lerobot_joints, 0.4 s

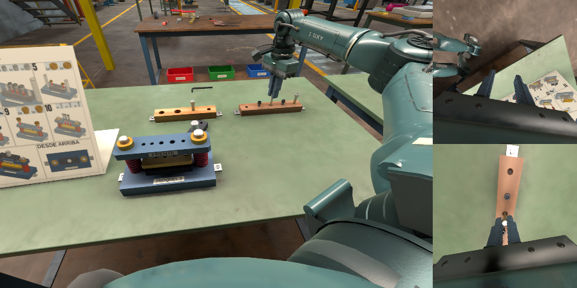R joints 104 64 -102 63 -85 95 -86, 495 -525 72, -1 0 -100, 100 -9 -1, 10. L joints 137 65 -107 99 113 -113 -35, 389 360 238, 0 0 -100, 94 34 0, 40. Torso joints 297. Base. Head -32 43. Camera 100 -44 381, 62 -39 -68, -53 -85 0
{"right_j1.pos": 104.5, "right_j2.pos": 64.0, "right_j3.pos": -101.6, "right_j4.pos": 63.4, "right_j5.pos": -85.1, "right_j6.pos": 94.9, "right_j7.pos": -86.1, "right_grip.pos": 9, "left_j1.pos": 136.5, "left_j2.pos": 65.4, "left_j3.pos": -106.8, "left_j4.pos": 98.8, "left_j5.pos": 113.2, "left_j6.pos": -112.7, "left_j7.pos": -34.6, "left_grip.pos": 36, "t1.pos": 297.5, "forward.pos": 0.0, "left.pos": 0.0, "turn_left.pos": 0.0, "pan.pos": -32.0, "tilt.pos": 43.0}

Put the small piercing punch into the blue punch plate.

{"right_j1.pos": 111.0, "right_j2.pos": 62.9, "right_j3.pos": -101.6, "right_j4.pos": 65.8, "right_j5.pos": -84.3, "right_j6.pos": 101.2, "right_j7.pos": -82.1, "right_grip.pos": 0, "left_j1.pos": 136.5, "left_j2.pos": 65.5, "left_j3.pos": -106.8, "left_j4.pos": 99.0, "left_j5.pos": 113.2, "left_j6.pos": -112.6, "left_j7.pos": -34.6, "left_grip.pos": 36, "t1.pos": 298.3, "forward.pos": 0.1, "left.pos": 0.1, "turn_left.pos": 0.0, "pan.pos": -32.0, "tilt.pos": 43.0}
